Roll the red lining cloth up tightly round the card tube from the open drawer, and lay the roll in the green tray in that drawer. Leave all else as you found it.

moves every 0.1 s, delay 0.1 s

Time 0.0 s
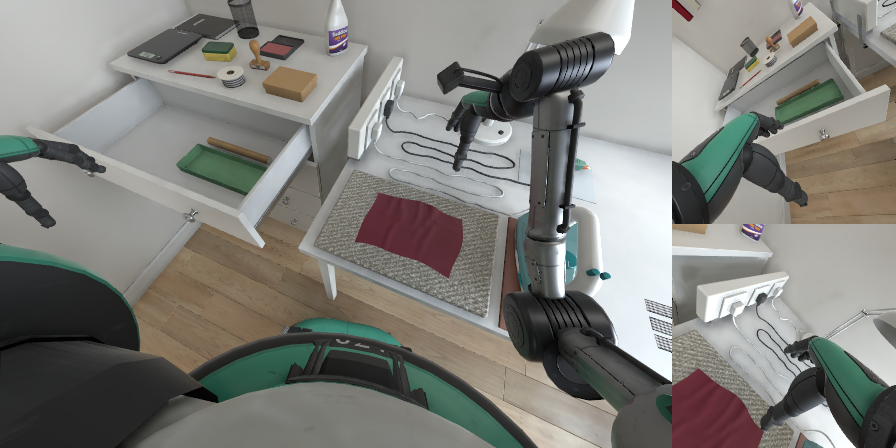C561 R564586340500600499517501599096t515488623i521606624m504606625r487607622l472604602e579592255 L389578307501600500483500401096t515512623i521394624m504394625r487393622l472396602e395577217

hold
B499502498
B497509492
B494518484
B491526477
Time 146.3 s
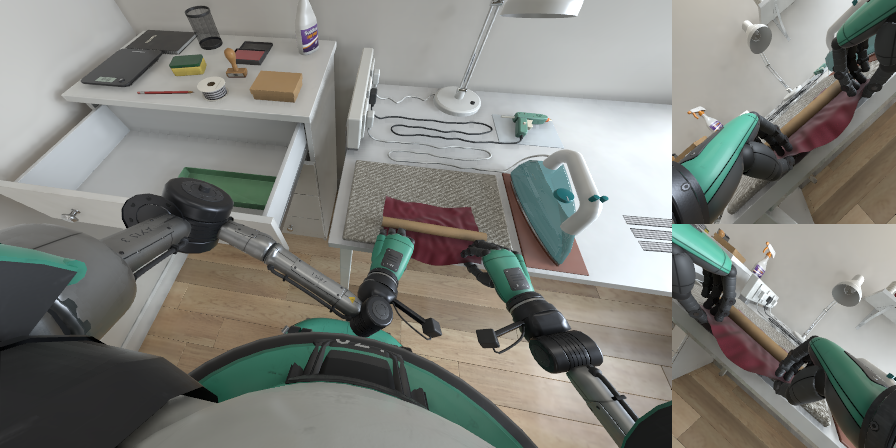C561 R579631294494585552490448585002t515538624i521554626m504556625r487552622l472554610e595574171 L540630301522586547464552423003t515462625i521444625m504444625r487448622l472443609e445578295

R500498501497500500500t500505500i500494499m500494500 L500498501497500502500t500495500i500505500m500505500l500505500
R500498501498500500500t500506500i500494499m500494500 Lt500494500i500506500m500505500l500505500
Rt500507499m501494499r500499500 Li500507498m500505500
Ri499496499m501497499 Li499504499m500501500
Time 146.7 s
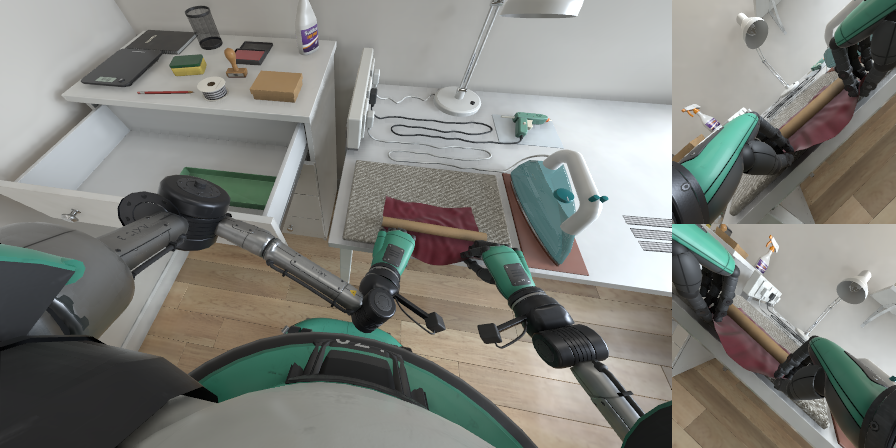C561 R579630294494587548489451587000t515540626i522552626m503551627r487547621l472549610e596574171 L540630301521587544463549421000t515459626i522447626m504449626r487452621l472450609e445577295

Rt502516494i499490496m501494497 Lt501483494i498511496m501506498
Rt503527488i498484493m501492495 Lt503470488i498516493m501509496
Rt504533483i497480491m501489494 Lt504464483i498521490m501511494
Rt504532484
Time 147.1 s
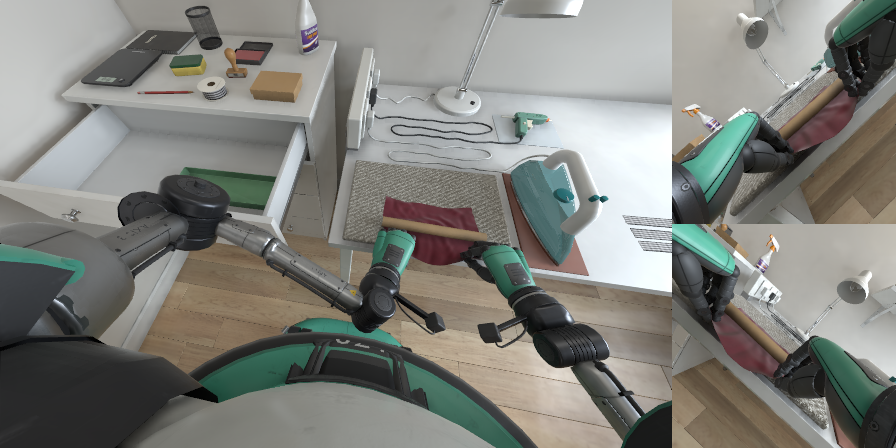C561 R579630294494587548489451587000t515543625i523551626m505551626r487547621l472549610e596574171 L540629302521587544463549421000t513458626i519448626m504450626r487452621l472451609e445577295

Rt504530485
R500501500
hold
hold
hold
hold
hold
hold
hold
Lt505466484
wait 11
R500500500 L500500500499500500500
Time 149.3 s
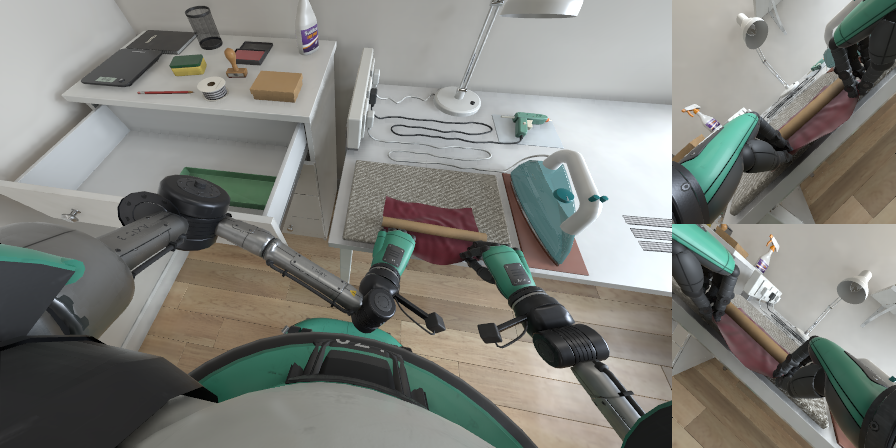C561 R579630294494587548489451587000t515543625i524551626m506551626r487547621l472549610e596574171 L540629301521587544463549421000t513457625i521449626m505449626r487452621l472451609e445577295

R500497502496500500500 L501497502496500501500
R500493504492500499500 L501493504493500503500
R500490507489500499500 L501490507491500505500m500512494
R501488508488500499500 L501488508489500506500
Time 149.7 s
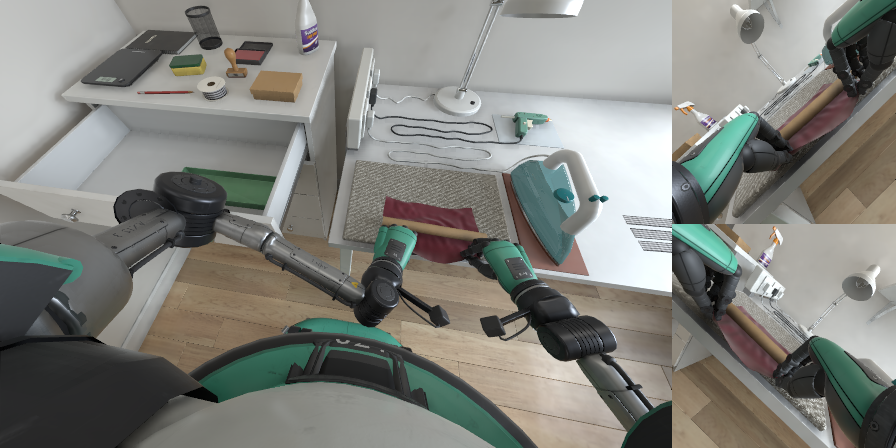C561 R579628295495592539489461591000t515543625i524551626m506551626r487547621l472549610e599574174 L540627303517592536461540417000t513456625i521449626m504449626r487452621l472451609e444575296

R501486510487500498500 L502487510488499506500e500487509
R501487510487500498500 L502488509488499505500e501487509
R501492506492500499500 L502492506492500503500i498521491e500493505
R500497501497500500500
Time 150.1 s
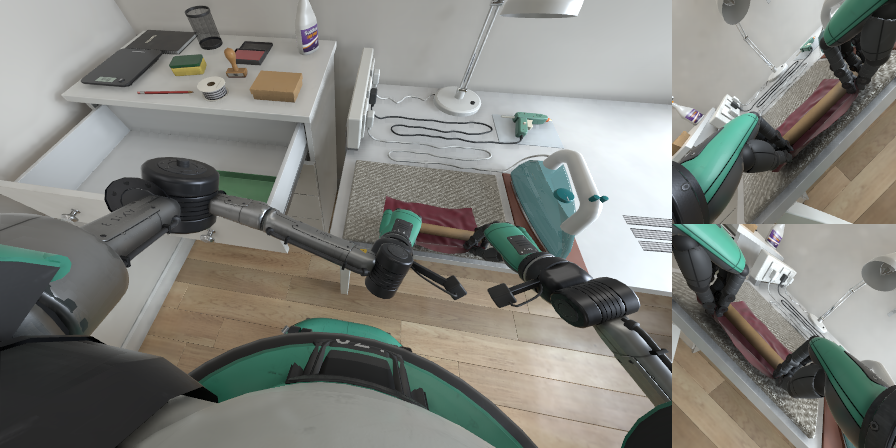C561 R580623298497597523488477597000t515543624i524551626m506551626r487547621l472549610e606575182 L540623305510597521459523412000t513456625i521449626m502450626r487452621l472451609e444571299

R499499499
hold
L500499500
hold
hold
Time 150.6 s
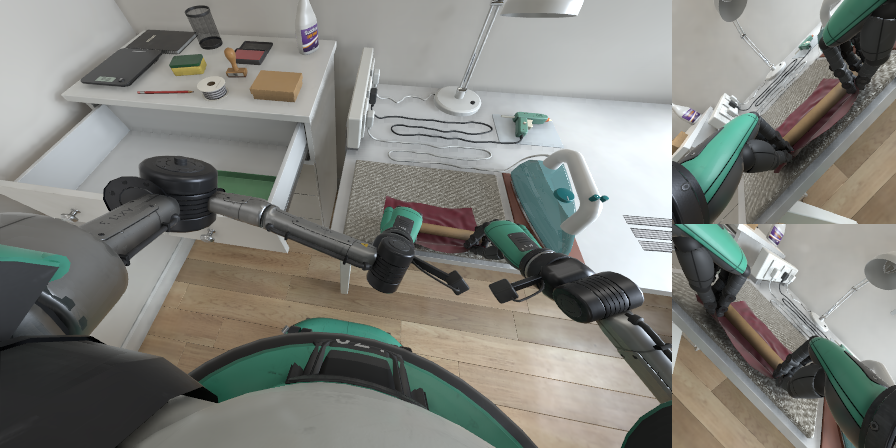C561 R580623298497597522488477597000t515543624i524551626m506551626r487547621l472549610e606575183 L540623305510597521459523412000t513456625i521449626m502450626r487452621l472451609e444571299

hold
hold
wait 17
R500497507492500499500 L501497508493500504500
R501495514485500498500 L503495516486500507500
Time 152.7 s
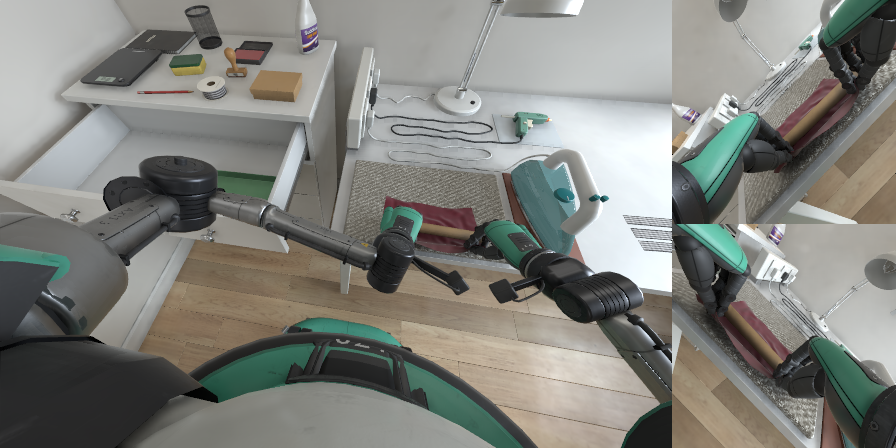C561 R580623299497598518488482598000t515543625i524552626m506551626r487547621l472549610e608576186 L540622307508598517458519411000t513456625i521449626m502450626r487453621l472451609e444570300

R502494518483500498500 L504495521483500507500
R503495519483500500500 L504495521484500506500
R503496520484500501500 L503495521485500504500
R503497520485500502500m499489494 L503497520485500503500e505490505
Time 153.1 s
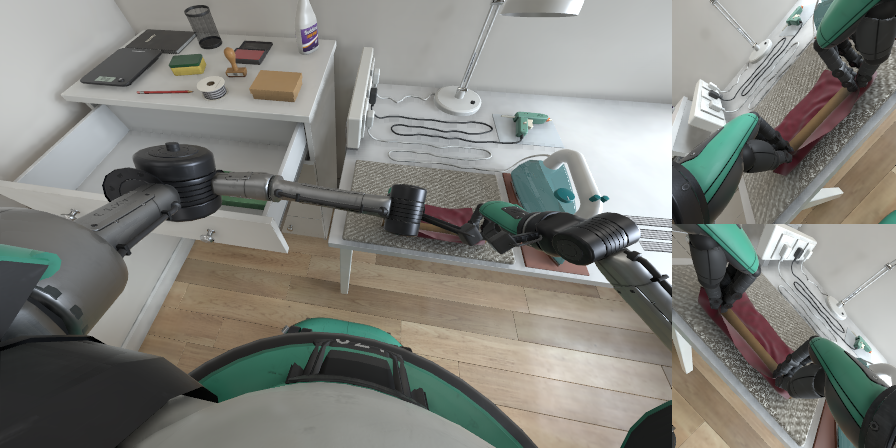C561 R581621306498600493488507599000t515544624i524552626m506551626r487547621l472549610e615577207 L542620314499600493458493410000t513456625i521449626m502450626r487452621l472451609e446566302

R503497519486500502500 L502498520486500502500
R503498518488500502500 L503499518488500502500
R502500516490500502500 L502501516489500502500
R502500514491500502500 L502501514491500501500
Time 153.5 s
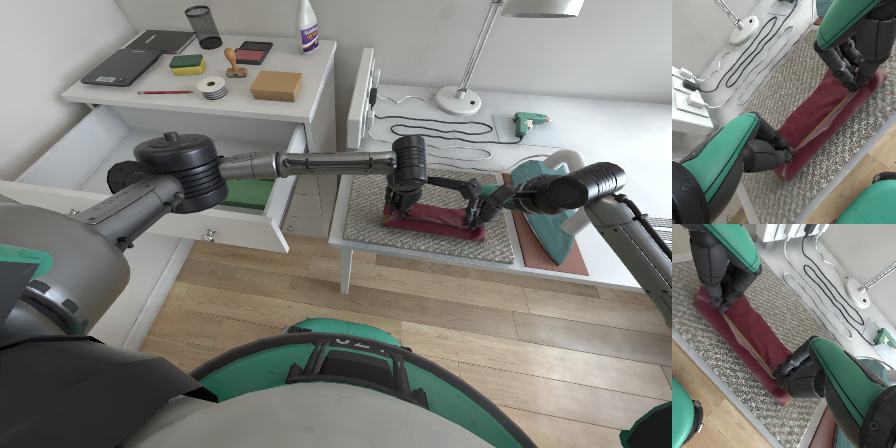C561 R582621313495596474488526596000t514544624i523551626m502551626r487547621l472549610e614580223 L543620322495596473458474413000t513455625i521448626m502450626r487452621l472451609e450563303

R502501512492500501500 L501501511493500501500
R501501510494500501500 L500501508494499501500
R501501506 L500501505
L500500501499500500500
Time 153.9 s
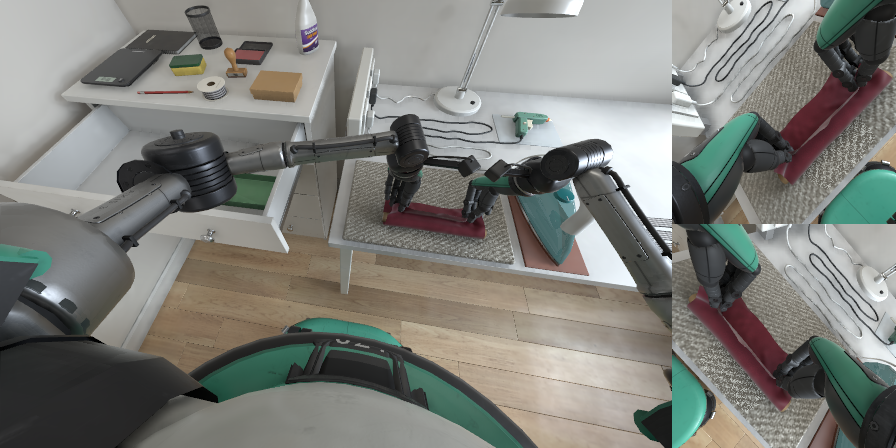C561 R583622317494593465487534593000t513544624i523551626m502551626r487547621l472549610e612581231 L544621325494593465459466416000t513455625i521448626m502450626r487453621l472451609e452563303

hold
R500499500
hold
R500500501t505526488i496484493m502491496r500502500l500501500 L500501502t505472487i498516493m503507496r500498501l499498501
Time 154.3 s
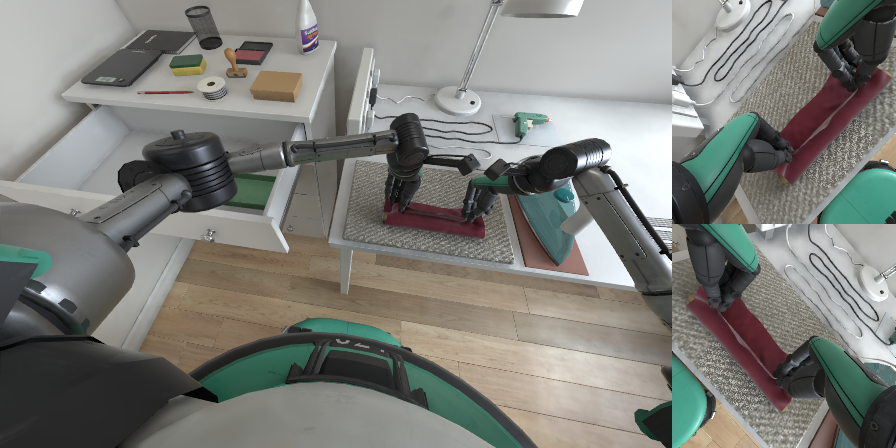C561 R583622317494593465487534593000t513544624i523551626m502551626r487547621l472549610e612581231 L544621325494593465458466416000t513455625i521448626m502450626r487453621l472451609e452563304

R501501504t503510495i497497498m502501498r500508501l499509501 L501501504t503495497i500500499m501493499r499484503l498488503
R501501506t502488500i499512500m501512500r499518501l498517501 L501501506t501524501i499475501m500476500r498469502l497473502
R501501507t503480501i499517500m501514500r500519501l500521500 L501501507501500500500t500533501i498469500m500464501r499469500l500469500
R501501507502500499500t502476501i499517500m501512499r501512500 L501501508503500500500t501532500i499471498m501473499r501481498
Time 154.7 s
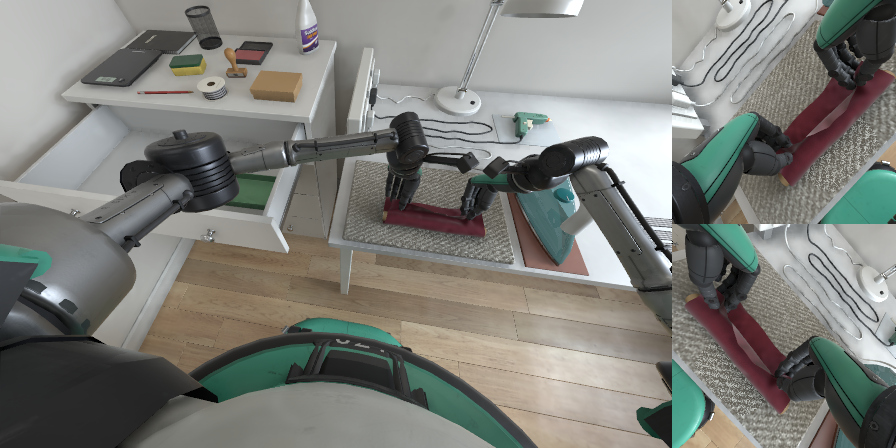C561 R583622319494593465487534593009t515536624i521561626m503561626r487563622l471565611e611581233 L544621327494593465459466416029t515472626i523429627m503428627r485425624l469426612e453563304

R501500507504500499500t500486500i500510499m501510499r501508499 L501500508505500499500t500521498i498485498r502491498l501489498
R501499507506500499500t500495500l501502499 L501498507507500498500t499510499r502494499l502493498
R501497507509500499500t500501500m500503500 L501496507509500498500i499499500m500499500
R500492505511500498500t500501500 L500491505511500498500t500501500r500498500
